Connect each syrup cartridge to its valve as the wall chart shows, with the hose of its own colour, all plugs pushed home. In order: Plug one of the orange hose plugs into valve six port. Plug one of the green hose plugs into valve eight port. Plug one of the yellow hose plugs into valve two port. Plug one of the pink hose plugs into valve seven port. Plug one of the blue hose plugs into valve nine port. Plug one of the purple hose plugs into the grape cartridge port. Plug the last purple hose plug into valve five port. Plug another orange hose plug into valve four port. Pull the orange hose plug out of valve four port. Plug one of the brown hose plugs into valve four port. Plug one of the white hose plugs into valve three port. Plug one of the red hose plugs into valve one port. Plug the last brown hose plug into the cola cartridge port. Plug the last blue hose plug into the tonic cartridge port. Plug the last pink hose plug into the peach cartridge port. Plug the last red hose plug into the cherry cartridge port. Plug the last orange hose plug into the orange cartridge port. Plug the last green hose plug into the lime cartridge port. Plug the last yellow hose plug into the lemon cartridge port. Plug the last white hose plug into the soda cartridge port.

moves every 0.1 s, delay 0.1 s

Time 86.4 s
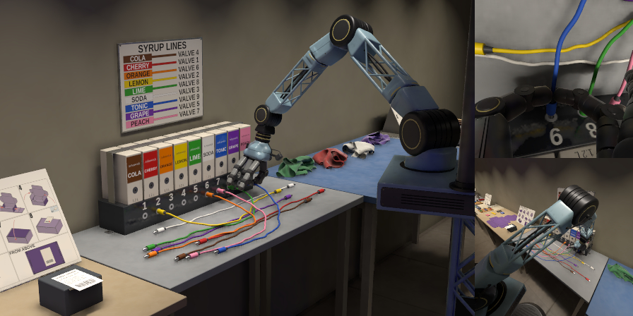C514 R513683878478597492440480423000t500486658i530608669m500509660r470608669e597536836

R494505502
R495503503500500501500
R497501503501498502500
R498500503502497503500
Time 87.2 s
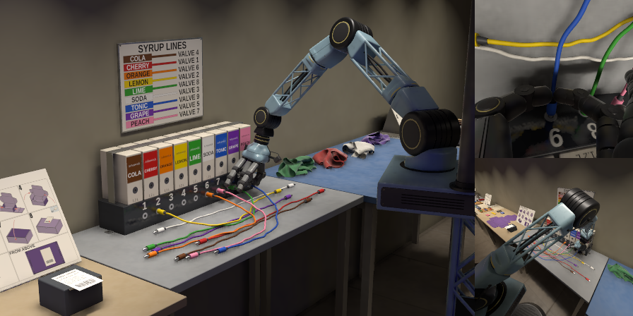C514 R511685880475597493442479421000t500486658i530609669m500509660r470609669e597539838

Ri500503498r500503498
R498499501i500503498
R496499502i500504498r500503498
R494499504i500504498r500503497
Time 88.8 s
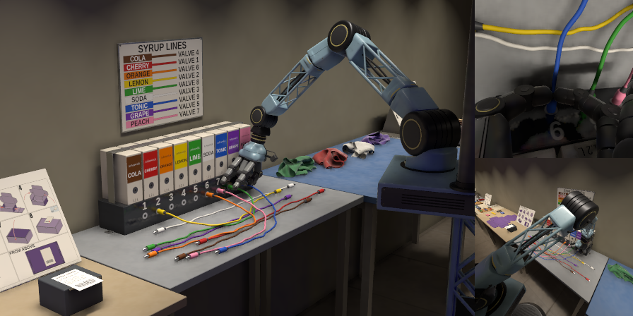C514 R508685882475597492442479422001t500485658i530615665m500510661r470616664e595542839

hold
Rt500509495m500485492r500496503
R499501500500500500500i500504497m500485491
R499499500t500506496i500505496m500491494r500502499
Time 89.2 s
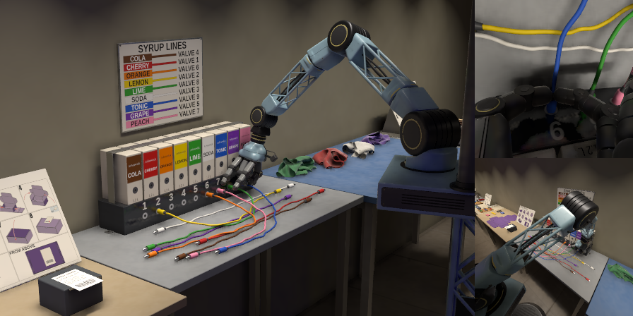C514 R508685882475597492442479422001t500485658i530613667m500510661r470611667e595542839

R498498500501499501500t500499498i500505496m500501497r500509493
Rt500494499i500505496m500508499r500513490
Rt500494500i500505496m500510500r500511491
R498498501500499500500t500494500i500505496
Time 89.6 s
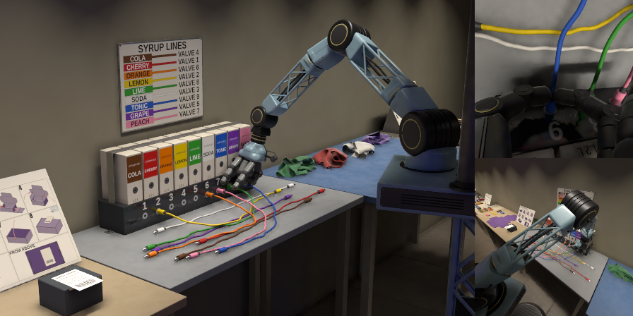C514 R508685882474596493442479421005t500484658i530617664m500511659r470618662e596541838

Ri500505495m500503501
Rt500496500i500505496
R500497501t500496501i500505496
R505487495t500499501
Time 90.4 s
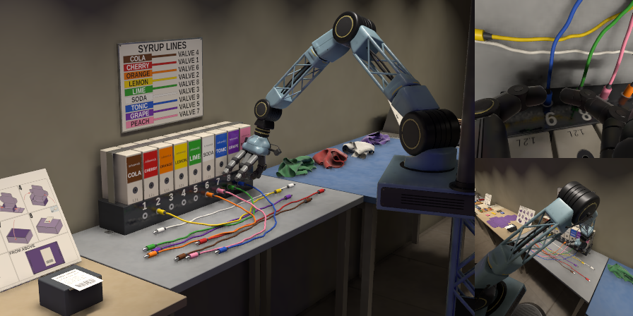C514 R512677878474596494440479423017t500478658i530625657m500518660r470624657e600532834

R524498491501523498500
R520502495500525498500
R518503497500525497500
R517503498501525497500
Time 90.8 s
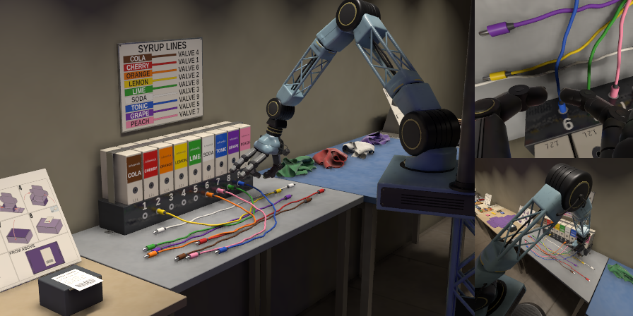C514 R523675874475597503418481446017t500479658i530625657m500518660r470624657e600521825

R516503497501524497500
R517503498500524497500
R517503498500525497500
R516503498500525497500
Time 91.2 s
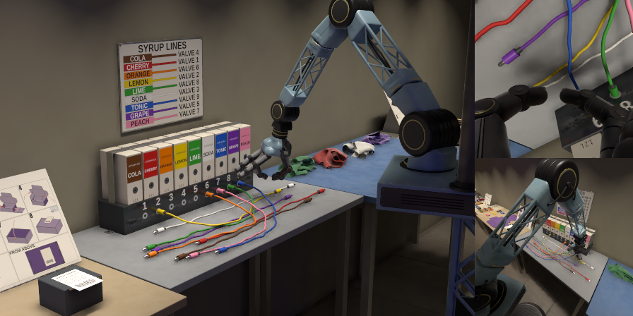C514 R531676873481598511404484479016t500479658i530625657m500518660r470624657e592516815

R517503498500525497500
R517504499500525497500
R517504498500525497500
R516504498499525497500
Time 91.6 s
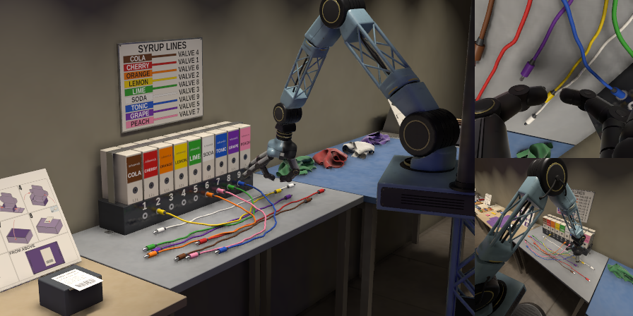C514 R538677873489598516402487516016t500479658i530625657m500518660r470624657e583515807

R516503498499524497500
R513503499499519497500
R509502499499514498500
R505501500500507499500
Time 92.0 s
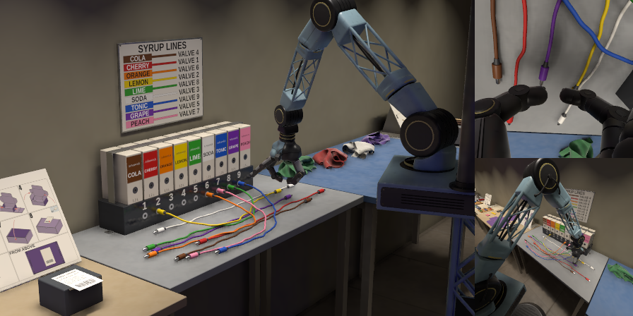C514 R545679872498599517413490549016t500479658i530625657m500518660r470624657e575516800

hold
R500500499500500500500
hold
R499502499
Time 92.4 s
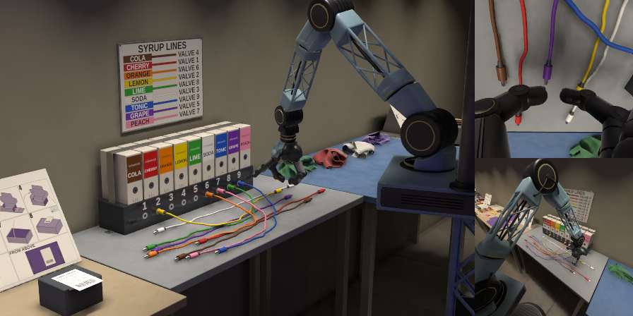C514 R546679872500599517417491554016t500479658i530625657m500518660r470624657e574517800

R498510495497502500500
R496520490494504500500
R495530488492505500500
R494533487492506501500
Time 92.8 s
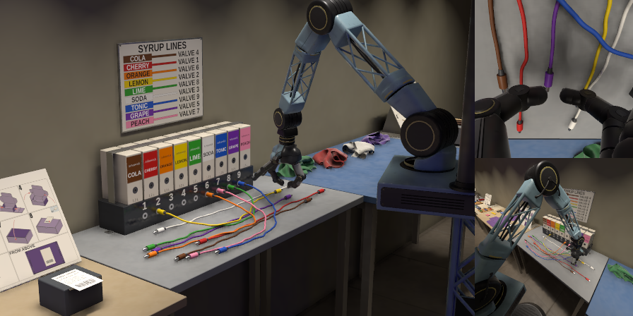C514 R545683870500599512418493557016t500479658i530625657m500518660r470624657e573519802

R495525490494505501500e494517515
R497514494496503501500e497510508
R498505497
Ri500499501
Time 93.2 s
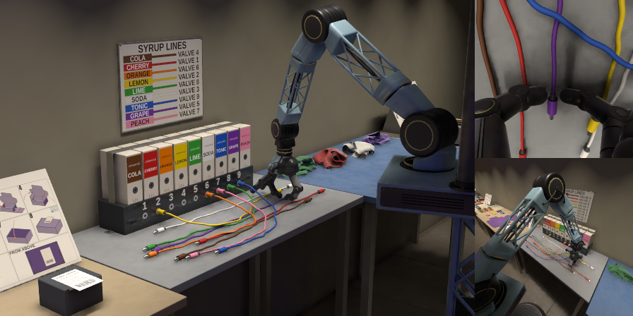C514 R543694866500600504422498563016t500479658i530625656m500518660r470624657e570527808

hold
hold
R500501500
R501502500500499500500i500499501
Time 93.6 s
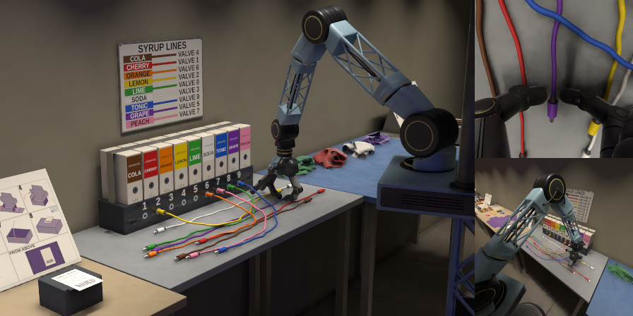C514 R543694865499600503423498563016t500479658i530625657m500518660r470624657e570527808

R501502500
R500502500
Rt500503500m500496500
Rt500505500i500499500m500495500
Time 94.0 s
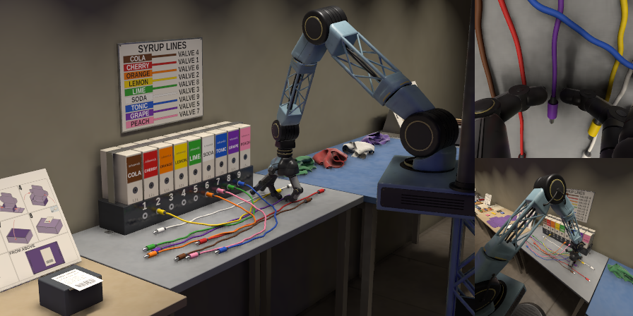C514 R543695866499600503422498563016t500479658i530625657m500518660r470624657e570527809

R500501500m500495500
Rt500504500m500495500
Rt500504500i500501499m500495500
Rt500504500m500495500
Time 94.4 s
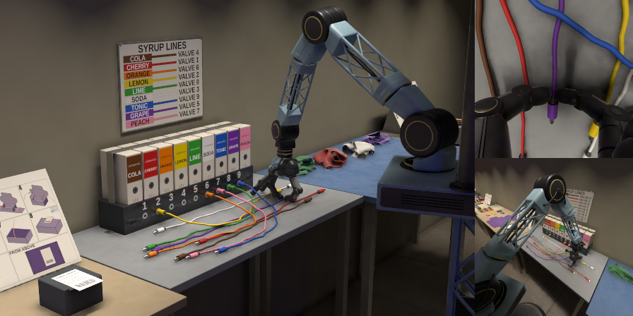C514 R543695865499600503422498563006t500483658i530623657m500512660r470624657e570527809

Rt500504500m500495500
Rt500500499m500494499
Rt500502498i500500501m500496498r500499501
Rt500505497i500497503m500494496r500495504
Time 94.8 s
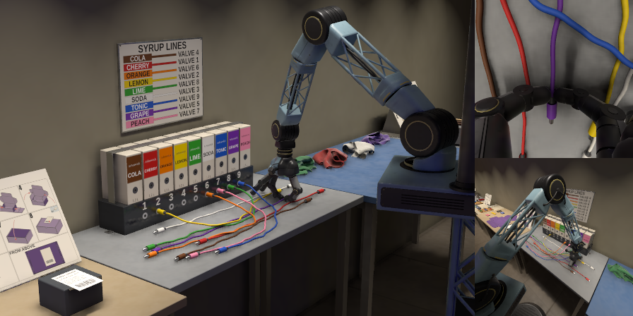C514 R543695865500600503422498563003t500483659i530624657m500509661r470624657e570527809

Ri500493506r500493506
Rt500505498r500492506
R500501500i500492506r500492506
Ri500492506r500492506
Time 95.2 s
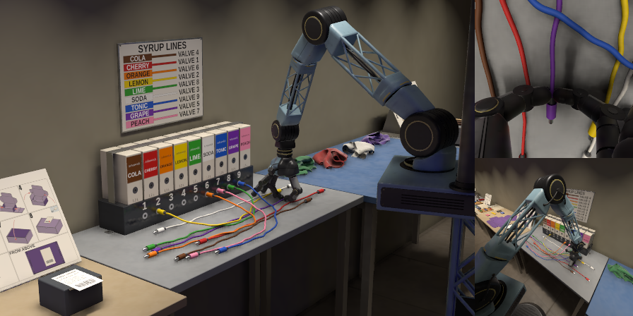C514 R543695865499600503422498563002t500484658i530619662m500509660r470617663e570527809

Ri500492506r500492505
R501493499t500507497i500492505m500491495r500492505
R503482497t500510495i500492505m500485491r500492505
R501469498500495500500t500511493i500492505m500483489r500493504
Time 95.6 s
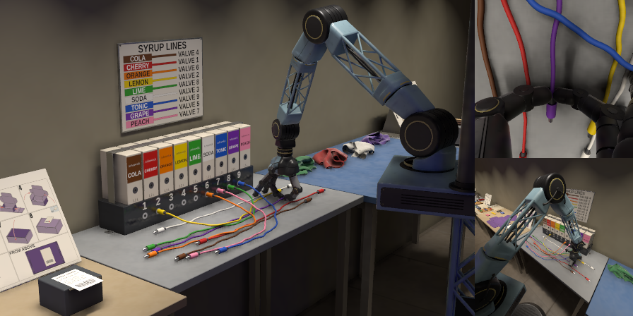C514 R543693865499600503422497563000t500485658i530610668m500509660r470608669e571526809

R494458499501488500500t500511493i500492505m500483489r500493504
R489460501502482501500t500508496i500492505m500488493r500493504
R486470499502479501500t500507497i500492504m500490495r500493504
R487480499502478502500t500508496m500488493r500493503
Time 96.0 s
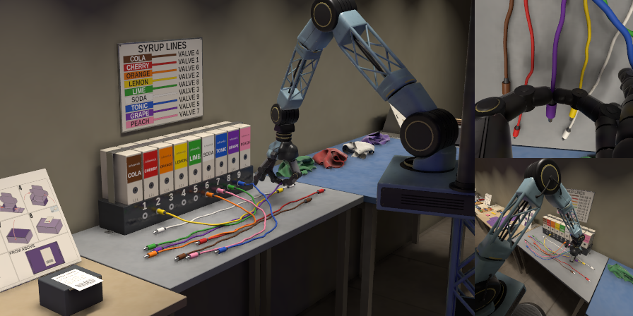C514 R541678865498600505412496547000t500486658i530600674m500508660r470600673e577517802

R487486499502477503500t500509495i500496502m500486492
R488488499502477503500t500510494i500497501m500484490
R488488498502477503500t500511493m500483489
R488488498502478503500
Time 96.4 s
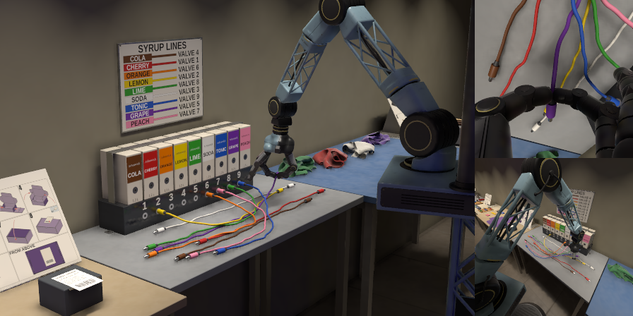C514 R535671864492599507401492514000t500486658i530595676m500508660r470594676e583512802

R489488498502478503500
R488489498501478503500
R488489498500478503500
R488489499500478503500
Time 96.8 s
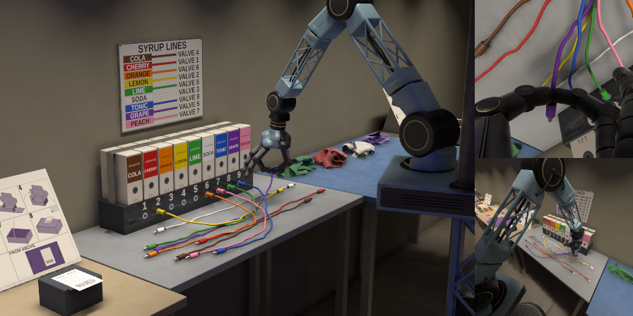C514 R530667863487599506403488481000t500486658i530594676m500507660r470594676e590510805

R489489499500477504500
R489490498500477504500
R488491499499478504500
R486492500499478504500
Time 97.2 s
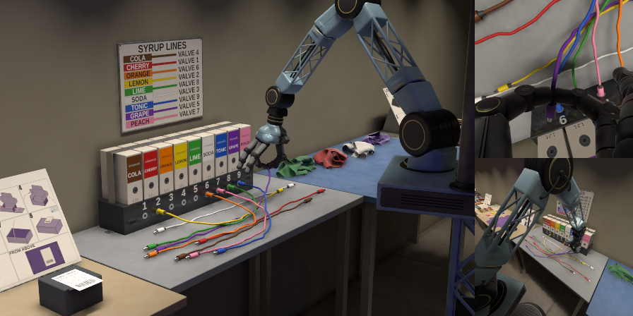C514 R525662862481598501415484450000t500486658i530594676m500507660r470594676e597510810

R485493501499478503500
R484496504499481503500e504511516
R483502507499486502500
R486506507499492502500
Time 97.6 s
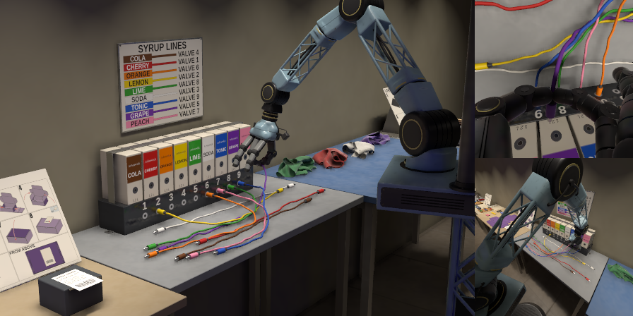C514 R518660863478597493434480427000t500486658i530594676m500507660r470594676e601513817

hold
R500500501500499500500
hold
R500500500500500500500
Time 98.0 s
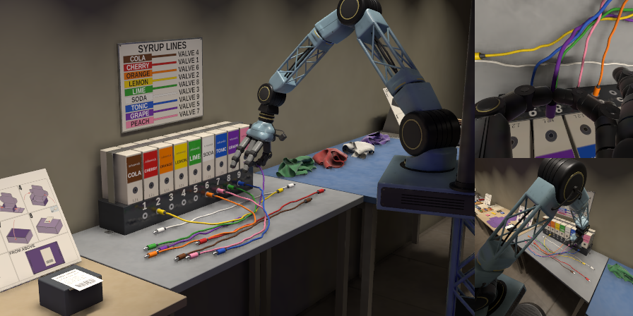C514 R516661865478597492438479424000t500486658i530594676m500507660r470594676e600516820

R500500500
R497498503499499500500
R489496509498497498500
R484495514497496496500
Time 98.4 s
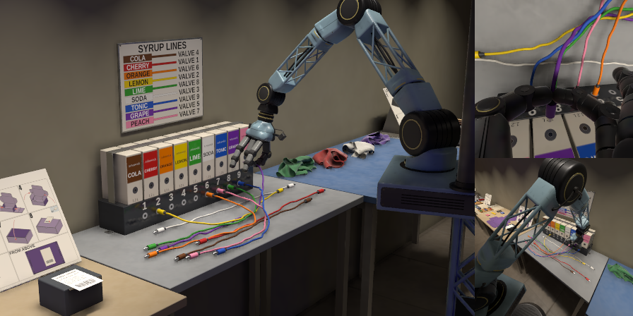C514 R515661866478597491439479424000t500486658i530594676m500507660r470594676e600517821

R481495516497495495500
R484495513497496496500
hold
hold
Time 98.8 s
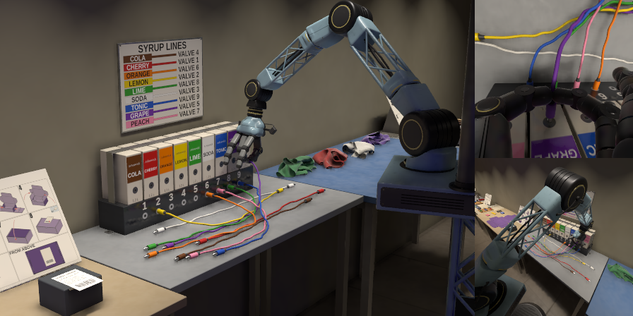C514 R508659872484598485443479421000t500486658i530594676m500507660r470594676e594524824

R500499499
hold
hold
R498501501
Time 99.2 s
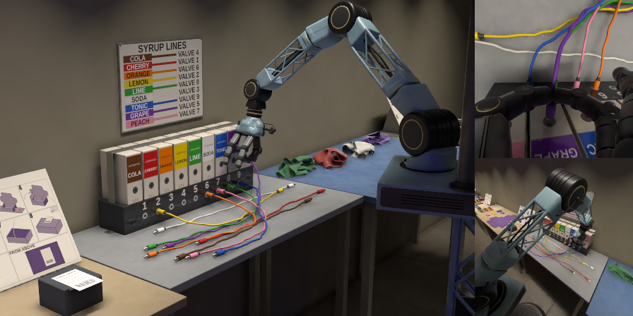C514 R508659871484598485442479421000t500486658i530594676m500507660r470594676e594524825

R496503502
R494505503
R495504502
R497502501502500503500
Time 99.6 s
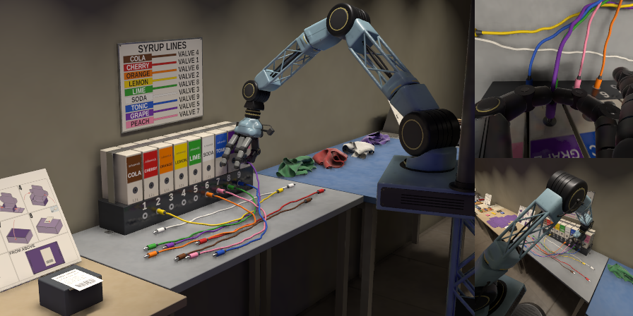C514 R506660872485598485442479421000t500486658i530594676m500507660r470594676e593526826

R499500501504501505500
R500499502505502506500
R499498502505502506500
R499499502503501504500
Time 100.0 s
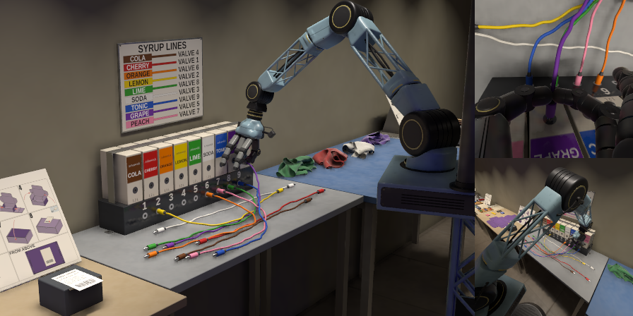C514 R506661873478597491442479421000t500486658i530594676m500507660r470594676e595524825

hold
hold
R499499501
Rt500513492i500501500m500480487r500501500
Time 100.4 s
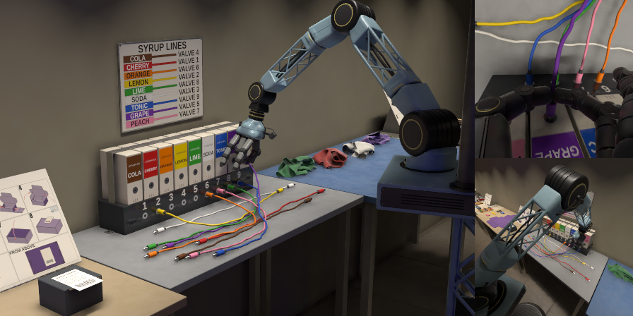C514 R506661873475597493442479421000t500486658i530594676m500507660r470594676e596523824

R497499503t500517489m500474482
R494500504t500518488m500474480
R493499505m500474480
R493499505t500516490m500477484
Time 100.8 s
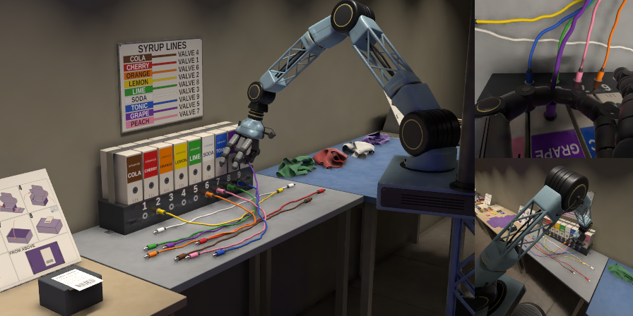C514 R505660874475597492443479421000t500487658i530595676m500506659r470595676e596523825

R493498505t500514492i500502499m500480487r500502499
R493499506t500512493i500504498m500483489r500504498
R492499507t500510495i500507497m500486492r500507497
R492499507t500507496i500508496m500489494r500508496
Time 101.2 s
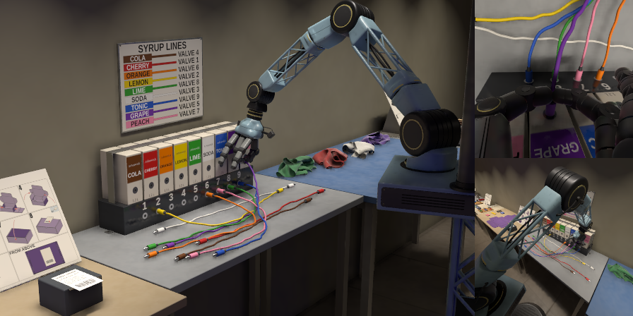C514 R504660874475597493442479421000t500487658i530598675m500507660r470598675e595524825

R493499506t500505497i500509495m500493496r500509495
R493498506t500504498i500509494m500494497r500510494
R493499506i500509494r500509494
R493499506i500508495r500507495
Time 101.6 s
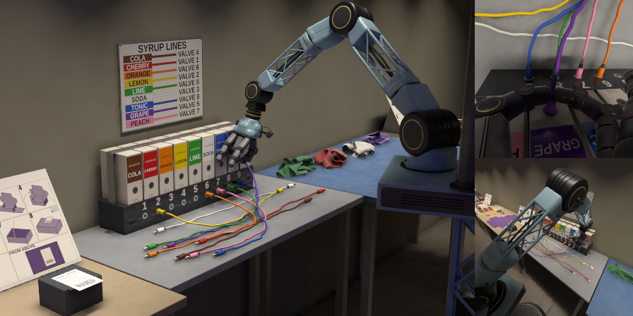C514 R502660875475597493442479421000t500485659i530609669m500509661r470609668e594525825

hold
Rt500506496m500491495
hold
Rt500507496m500489494r500500501
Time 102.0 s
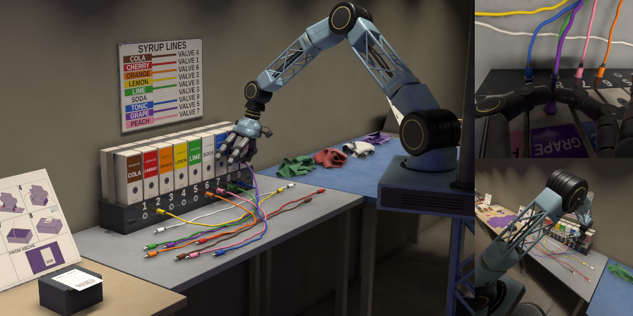C514 R502660875476597492442479421000t500485659i530615665m500509661r470614665e594525826

R499501500500500500500
R500500500t500504497i500502498m500494496r500502499
R500500500501500500500t500499498i500506495m500503498r500506495
R500499500t500494499i500509492m500509499r500509492
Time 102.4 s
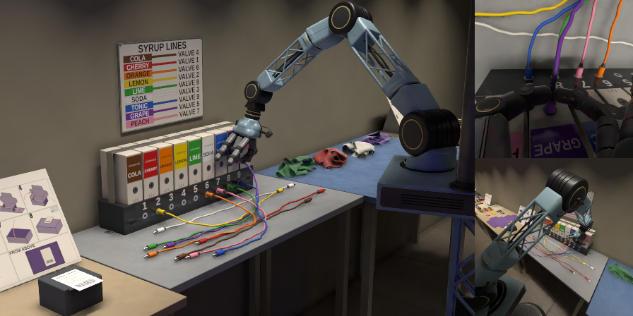C514 R502660875476597492442479421001t500485659i530616664m500509661r470616664e594525825

Rt500494499m500510500r500508493
hold
Rt500497499m500503500
R501498499t500499500
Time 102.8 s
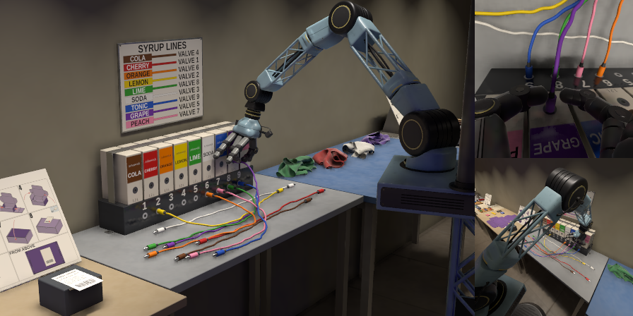C514 R502660875475597493442480421016t500480658i530624657m500519660r470624657e594524825

R506487495
R512475488500499500500
R516472472500496500500
R513478456500492500500
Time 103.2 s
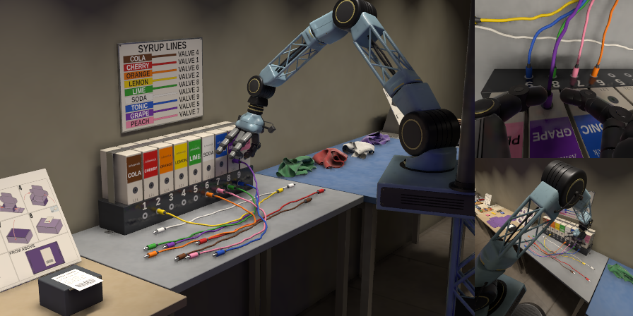C514 R506653872475597493443480420017t500479658i530624657m500519660r470625657e597520822

R496488445500487499500
R479496441501483499500
R469501440501480499500
R468501440501480499500
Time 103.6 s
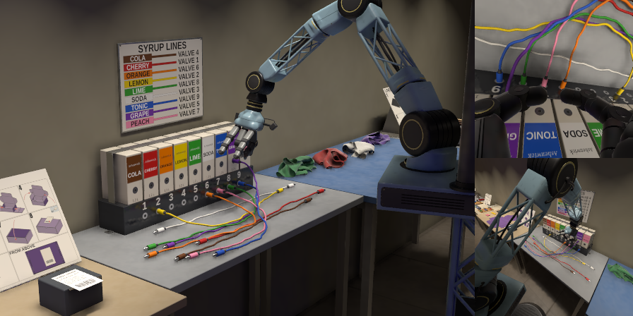C514 R502649849477597490460482410017t500479658i530624657m500519660r470625657e599511813

R469499441501481499500
R469499440501481499500
R469500441501480499500
R468500441501480500500
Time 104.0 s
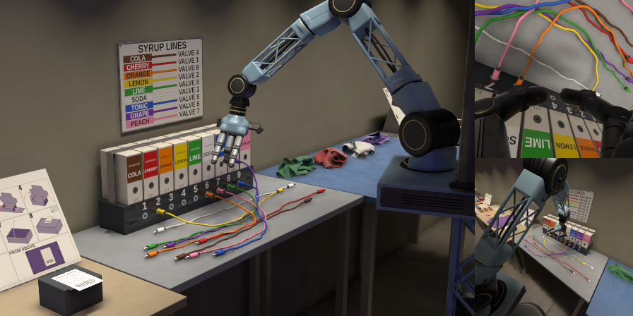C514 R489649823483598486488484402017t500479658i530624657m500519660r470625657e590511807

R468501441501481500500
R469500441501481500500
R469500441501481500500
R469500441501481500500
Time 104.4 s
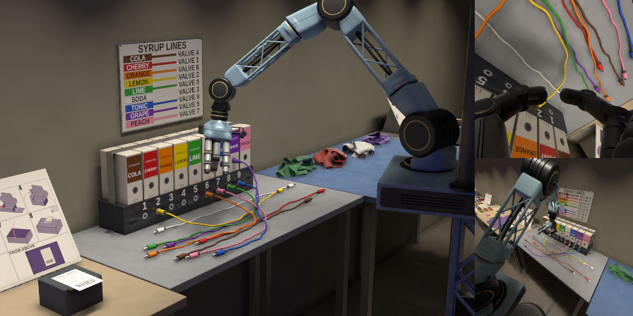C514 R475649798488598484516486402017t500479658i530624657m500519660r470625657e579514802

R469501441501481500500e470511480
R469500441501481501500
R469500440501481501500
R469502442502481501500
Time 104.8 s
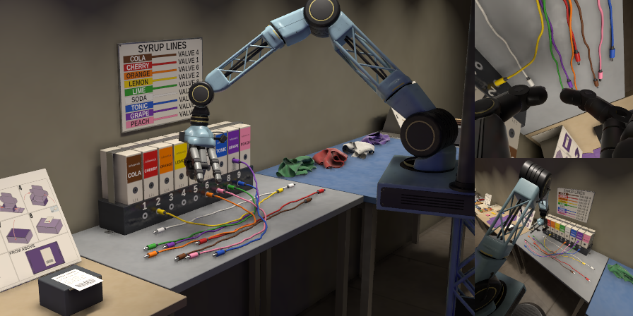C514 R462649773492598483543488411017t500479658i530624657m500519660r470625657e567519794

R471512445502480501500
R473524450501480501500
R480541463501483502500
R488553476501486502500
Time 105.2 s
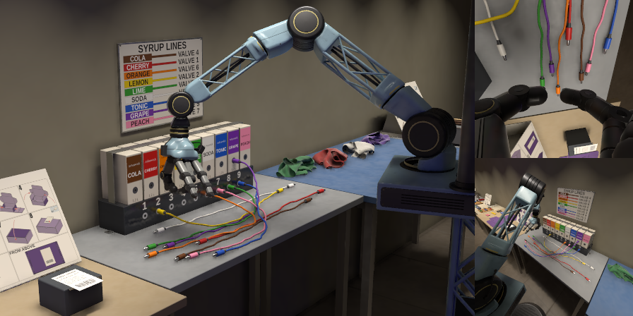C514 R450656751497599483567490427017t500479658i530624657m500519660r470625657e552529786

R494550486500490501500
R496537493500493501500
R498520498500496501500
R500506499
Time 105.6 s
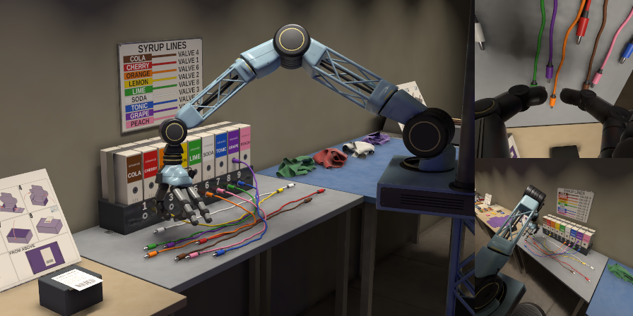C514 R447675745499599484577491437017t500479658i530624657m500519660r470625657e542543784

hold
hold
hold
hold
R503513503503497500500
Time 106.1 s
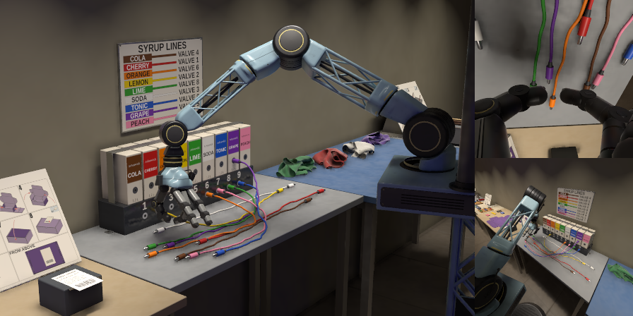C514 R447675745498599484577491437017t500479658i530624657m500519660r470625657e541544784

R505526505506495499500
R507538506508493499500
R507539506508492499500
R507530505506493499500
